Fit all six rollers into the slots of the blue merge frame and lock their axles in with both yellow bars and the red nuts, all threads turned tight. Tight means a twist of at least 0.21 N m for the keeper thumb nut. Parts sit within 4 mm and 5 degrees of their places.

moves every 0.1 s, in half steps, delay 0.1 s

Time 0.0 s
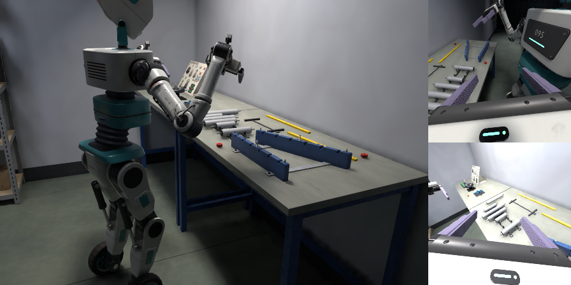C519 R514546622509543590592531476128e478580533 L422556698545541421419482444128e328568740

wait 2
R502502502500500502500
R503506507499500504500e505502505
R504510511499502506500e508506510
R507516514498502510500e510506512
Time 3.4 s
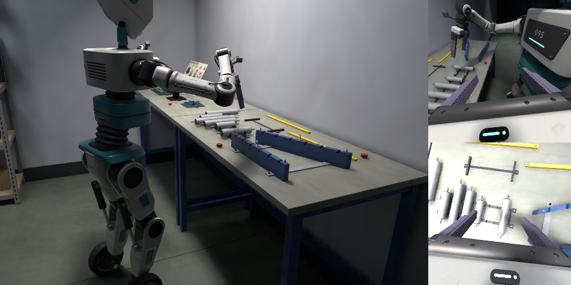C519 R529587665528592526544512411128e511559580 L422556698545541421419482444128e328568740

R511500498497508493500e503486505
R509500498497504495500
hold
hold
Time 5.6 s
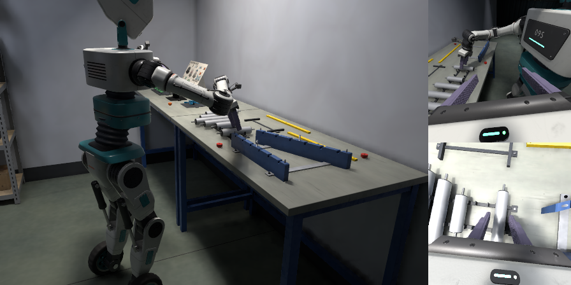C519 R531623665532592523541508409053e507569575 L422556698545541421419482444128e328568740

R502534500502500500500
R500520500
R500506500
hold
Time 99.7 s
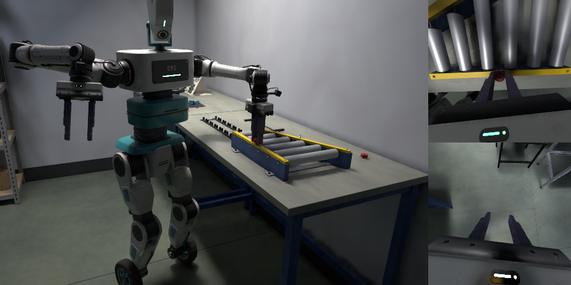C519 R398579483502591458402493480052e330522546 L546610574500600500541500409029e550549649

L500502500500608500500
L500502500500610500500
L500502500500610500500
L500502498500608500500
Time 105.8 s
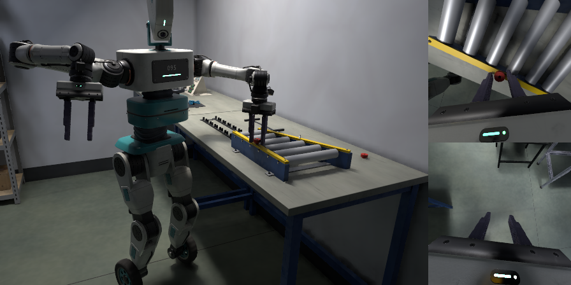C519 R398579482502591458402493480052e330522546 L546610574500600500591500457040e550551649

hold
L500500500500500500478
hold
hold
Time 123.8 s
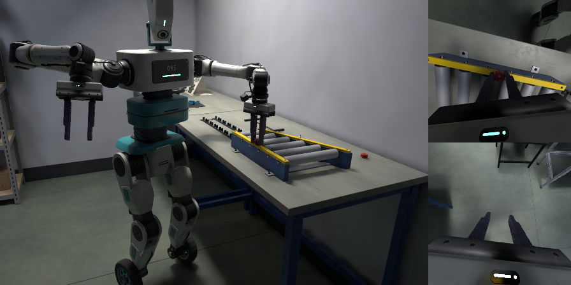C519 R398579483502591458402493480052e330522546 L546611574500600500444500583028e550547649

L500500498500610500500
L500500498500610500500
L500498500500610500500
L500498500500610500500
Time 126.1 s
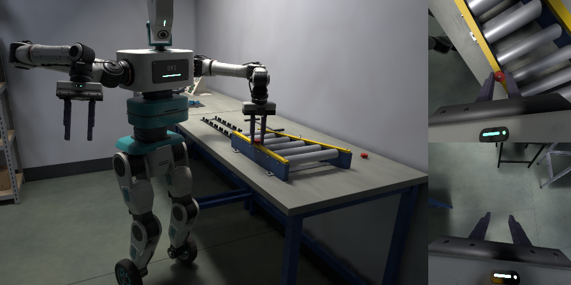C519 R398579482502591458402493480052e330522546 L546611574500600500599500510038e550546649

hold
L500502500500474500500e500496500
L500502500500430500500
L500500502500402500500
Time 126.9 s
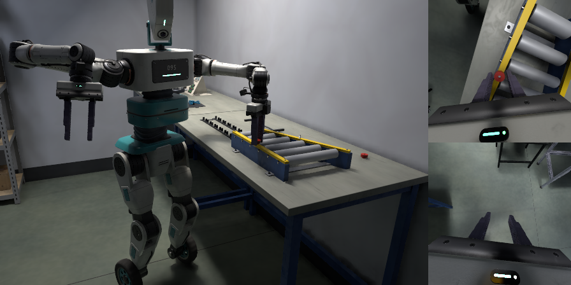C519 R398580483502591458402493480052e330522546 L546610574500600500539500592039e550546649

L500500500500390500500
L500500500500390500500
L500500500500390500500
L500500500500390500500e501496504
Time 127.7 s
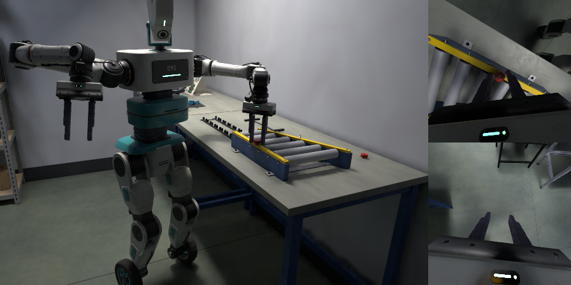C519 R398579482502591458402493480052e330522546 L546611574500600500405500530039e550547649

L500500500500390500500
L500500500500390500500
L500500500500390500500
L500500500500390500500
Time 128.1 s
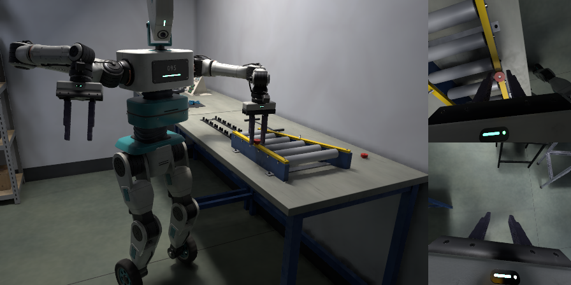C519 R398579482502591458402493480052e330522546 L546610574500600500409500459039e550547649

L500500500500390500500
L500500500500390500500
L500500500500390500500
L500500500500390500500
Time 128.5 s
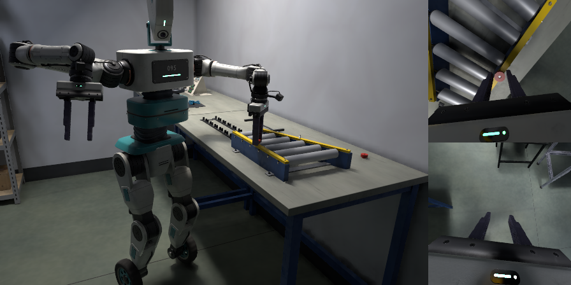C519 R398579482502591458402493480052e330522546 L546610574500600500480500402039e550549649

L500500500500392500500
L500500500500392500500
L500500500500390500500
L500500500500390500500
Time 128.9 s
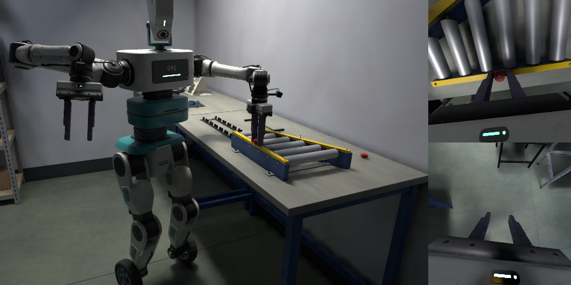C519 R398579482502591458402493480052e330522546 L546610574500600500559500419039e550550649

L500500500500390500500
L500500500500416500500
L500500500500460500500
hold
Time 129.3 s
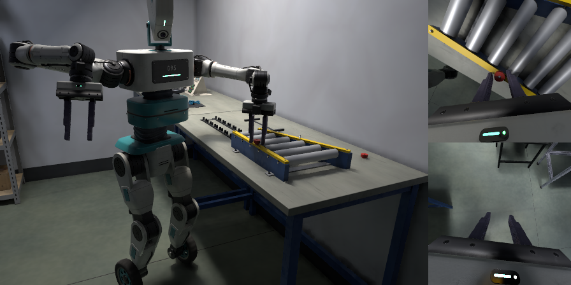C519 R398579482502591458402493480052e330522546 L547610574500600500594499465039e550551649

hold
L500500500500500500478
hold
hold
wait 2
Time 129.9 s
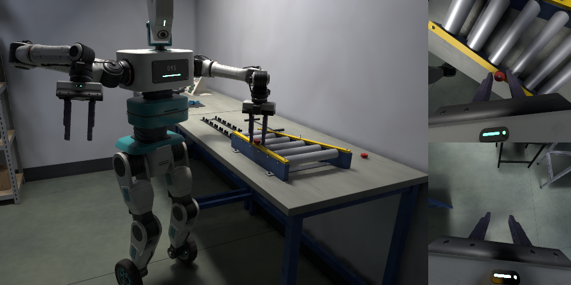C519 R398579482502591458402493480052e330522546 L546610574500600500594500466028e550551649

hold
L500500500500520500500
L500500500500556500500
L500500500500582500500
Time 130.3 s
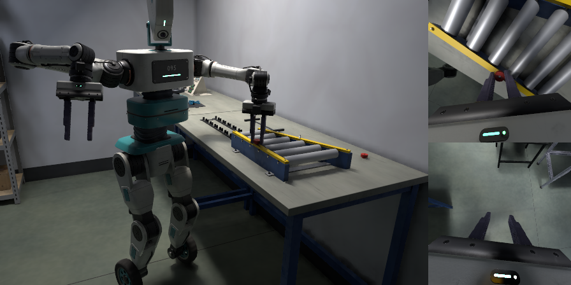C519 R398579482502591458402493480052e330522546 L546610574500600500592500461027e550551649

L500500500500588500500
L500500500500588500500
L500500500500590500500
L500500500500590500500
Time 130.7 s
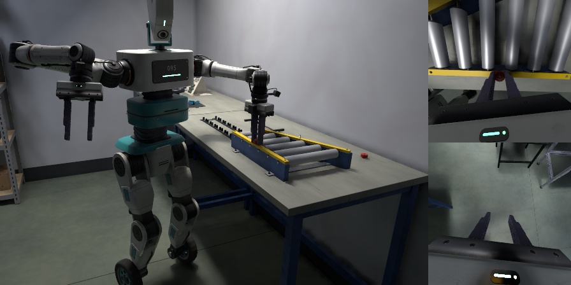C519 R398579482502591458402493480052e330522546 L546611574500600500543500409027e550550649

L500500500500590500500e502488502
L500500500500590500500
L500500500500588500500
L500500500500568500500
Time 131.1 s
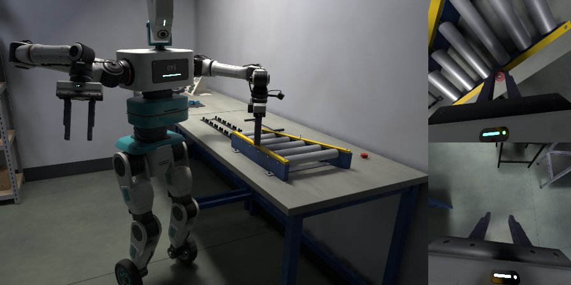C519 R398579483502591458402493480052e330522546 L546611574500600500476500403027e550548649

L500500500500534500500
hold
hold
hold
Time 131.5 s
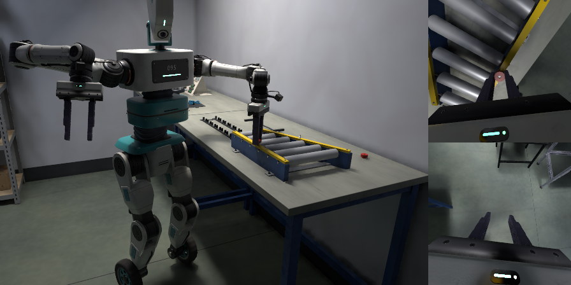C519 R398579483502591458402493480052e330522546 L546611574500600500454500411027e550548649

hold
hold
L500502500
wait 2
L500502500500540500500
L500502500500580500500
L500502500500594500500
L500502500500594500500
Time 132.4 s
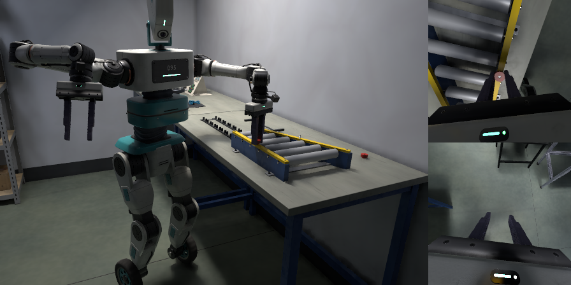C519 R398579483502591458402493480052e330522546 L546611574500600500419500441027e550547649

L500502500500596500500
L500502500500592500500
L500502500500560500500
hold
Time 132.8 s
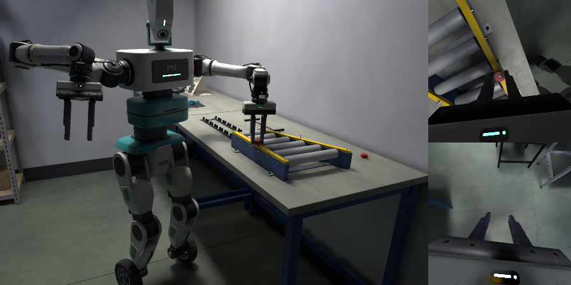C519 R398579482502591458402493480052e330522546 L546611574500600500400500495027e550547649

hold
hold
L500502500500534500500
L500502500500562500500
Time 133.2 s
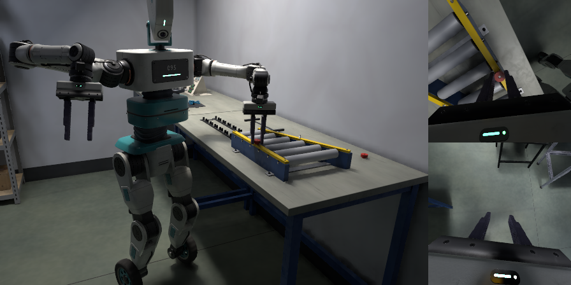C519 R398579483502591458402493480052e330522546 L546611574500600500400500505028e550547649

L500502500500572500500
L500500500500568500500
L500500500500544500500
hold
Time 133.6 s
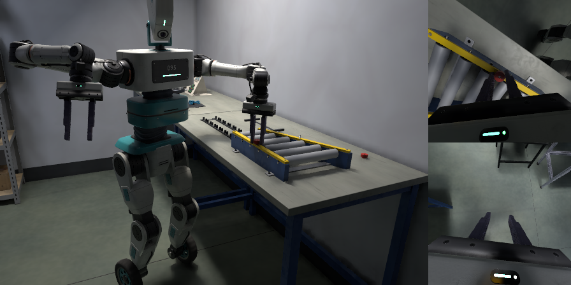C519 R398579482502591458402493480052e330522546 L546611574500600500411500546029e550547649

hold
L500500500500500500516
hold
hold
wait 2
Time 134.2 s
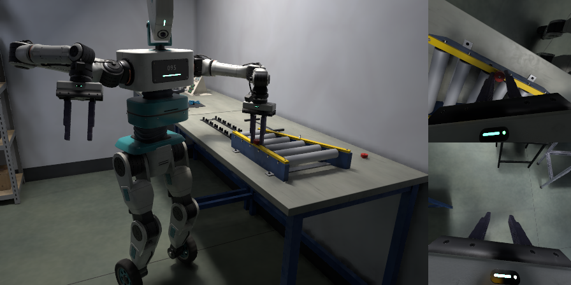C519 R398579482502591458402493480052e330522546 L546611574500600500413500548043e550547649

hold
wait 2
L500482500
L502464502498498500504
L506466511496490497500
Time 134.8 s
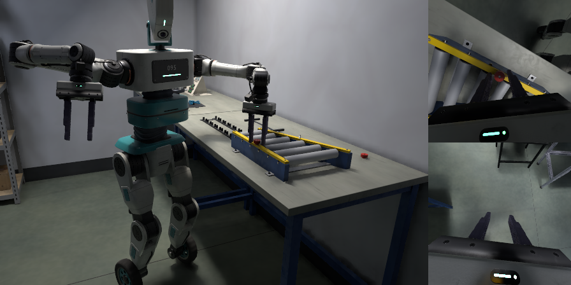C519 R398579482502591458402493480052e330522546 L546608574500600500412500548044e551545649

L512478523495482497500
L517486534493474496500
L522490541491468496500
L523492546489466496500
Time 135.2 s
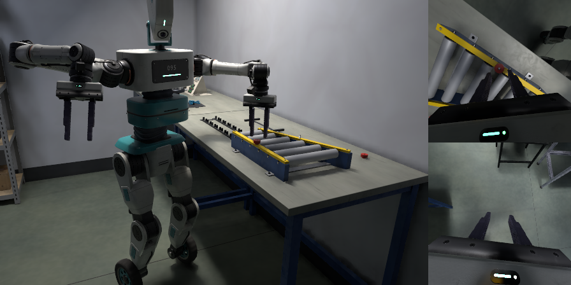C519 R398580482502591458402493480052e330522546 L549604579503600496407504537048e553544656

L523492546489464496500
L523492546491464496500
L525492546491464496500
L523490548489464496500
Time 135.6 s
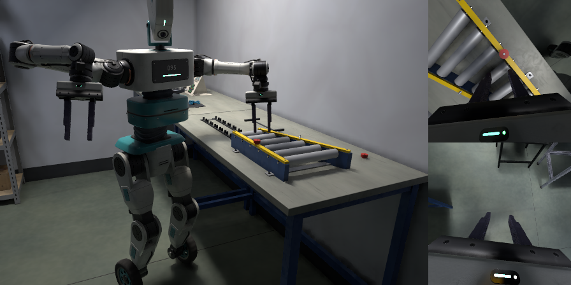C519 R398579483502591458402493480052e330522546 L554602589509599489401510510048e554544671

L523490548489464496500
L525492546491464496500
L525492546491464496500
L525492548491464496500
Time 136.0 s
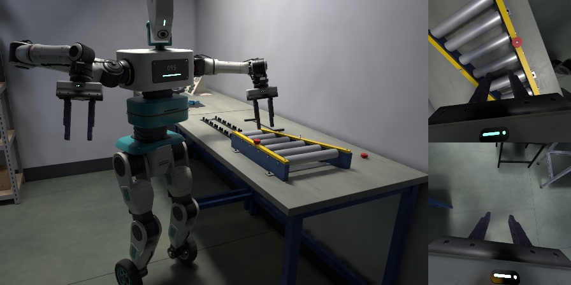C519 R398579482502591458402493480052e330522546 L560599600517597483403513478048e553544687

L524492550491464496500
L524494550491464496500
L524496550490464498500
L526496550492464498500
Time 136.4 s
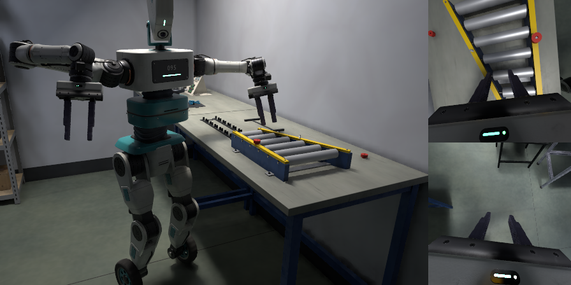C519 R398579482502591458402493480052e330522546 L565598611525595481414513451048e550544700

L524496552492464498500
L524496552492464500500
L524496552492462500500
L524498552494462501500
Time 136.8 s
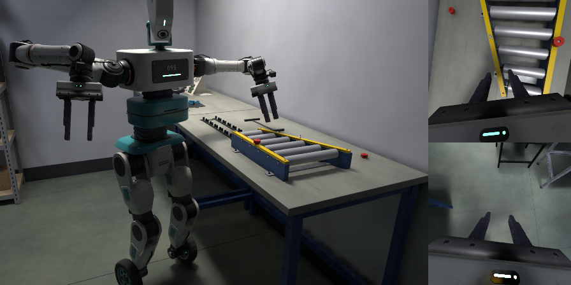C519 R398579482502591458402493480052e330522546 L571597623530594483431509428048e546543710

L524500552493464503500
L524500552491464502500
L524498554491462502500
L524498554493462503500
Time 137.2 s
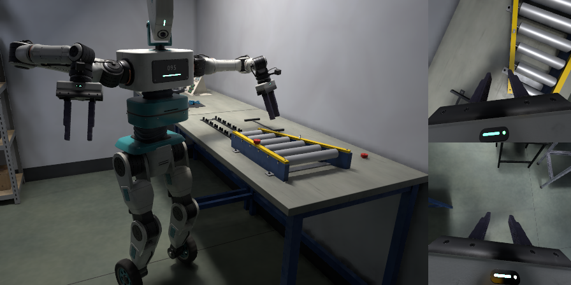C519 R398579482502591458402493480052e330522546 L576597634533593486454503411048e540542719

L524500554493464503500
L524502554493464503500
L524500554493462503500
L522500552493462503500
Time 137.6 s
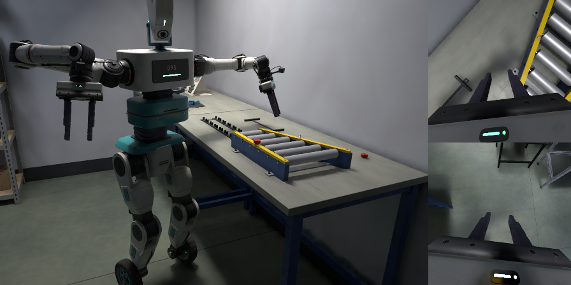C519 R398579483502591458402493480052e330522546 L581597646535593490481497402048e535541725

L522500552493464503500
L524500554493464503500
L524500554493462503500
L522502553493462503500
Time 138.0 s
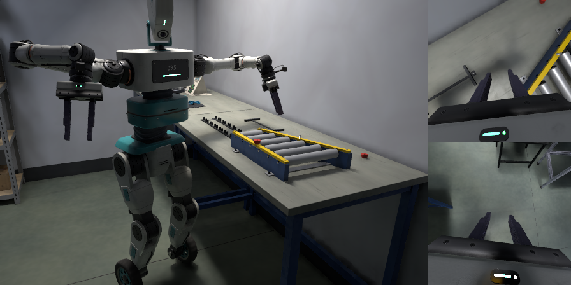C519 R398579482502591458402493480052e330522546 L585597657535594494505492400048e532540729

L522502553493464505500
L520502553493464507500e487502514
L520502551493464507500e492504511
L520504551494464507500e492504511
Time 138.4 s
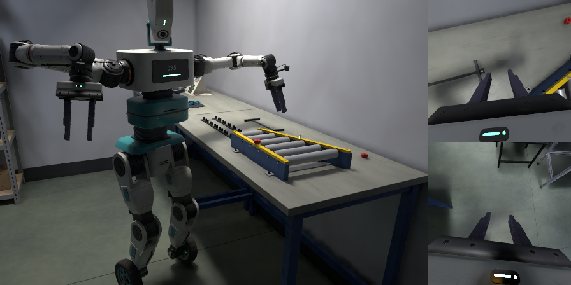C519 R398580483502591458402493480052e330522546 L590597668532595498534487407048e528540733

L520504553494462507500
L520506553496462507500
L518506551496464507500
L518506549494464509500
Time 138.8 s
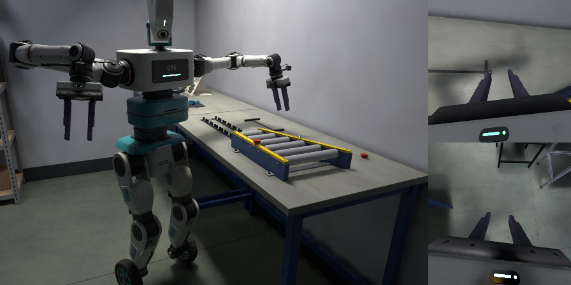C519 R398579483502591458402493480052e330522546 L594598680527596503559486421048e526540734

L518504549494464509500
L518506549496464511500
L517506548496464511500
L518506549494464509500
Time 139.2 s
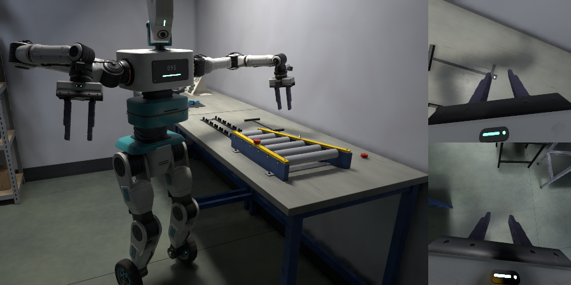C519 R398579483502591458402493480052e330522546 L598599691518598504580488441048e527540733

L518506549494466509500
L517506548496466511500
L517506546496464511500
L517506546496464509500
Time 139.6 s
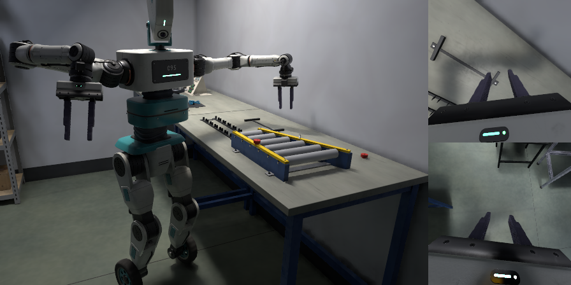C519 R398579483502591458402493480052e330522546 L602601703507600503595494468048e530540731

L518506542494468507500
L513504533497476505500
L508502522499484504500
L504500511500492502500
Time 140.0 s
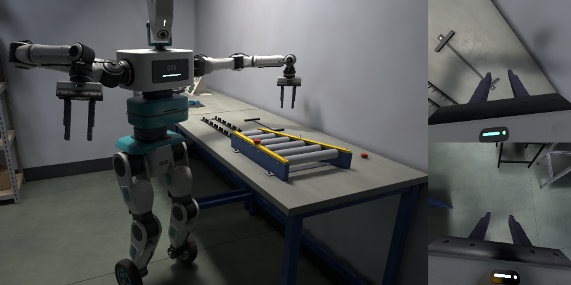C519 R398579483502591458402493480052e330522546 L605602711501600500599499489048e532541729

hold
hold
B500500499
B500500489
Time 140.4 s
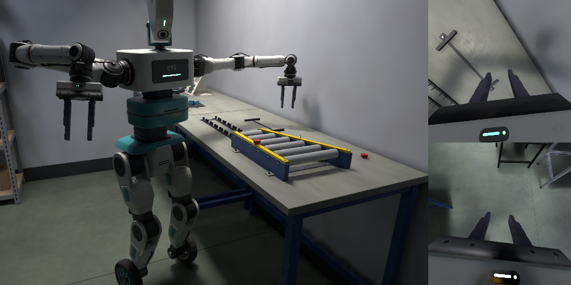C519 R398579482502591458402493480052e330522546 L606602712500600500600500492048e532541728

B500500472
R498500500 L501500496 B500500456
B500500447
R498500500 L500500498 B500500448
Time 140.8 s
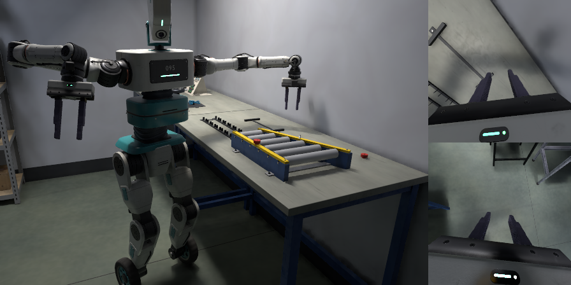C519 R383579486498591458401493490052e320522558 L612602694500600500598500482048e542541715

B500500457
B500500474
R502500500 L500500502 B502500490
R504500501 L499500504 B511500493
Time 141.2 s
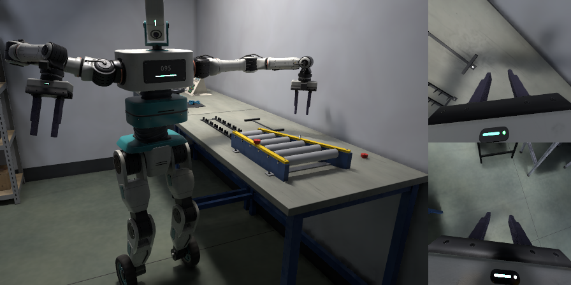C519 R366579492493591458400493501052e313522568 L617602673500600501596500471048e549541704

B523500485
B535499475
R499504496 L502502492 B546499467
B554498460
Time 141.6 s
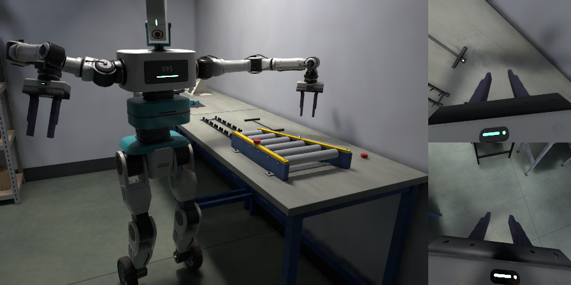C519 R365579486491591459400493506052e316522564 L625602653501600500594499466048e561541684

B560497456
B563497454
L500500498 B563498454
B560498455
